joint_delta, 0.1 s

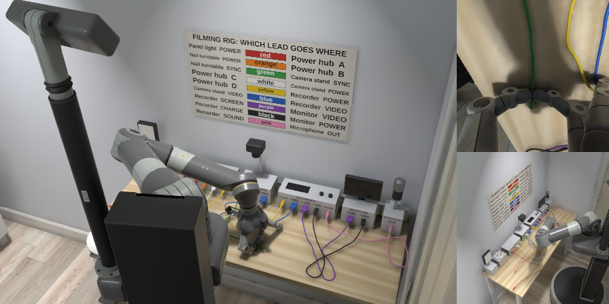R joints -44 93 -58 129 -46 -73 138, 388 -140 4, -1 -9 -100, 88 -46 3, 1, tips 0 -14 158, 30 122 159, 0 10 161, -30 122 160. Torso joints 860. Base. Camera -809 -318 1312, 79 17 -59, 16 -99 -6

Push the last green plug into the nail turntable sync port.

R499500500499500501500499t500501499i500503498m500496498r500502498 B500500500
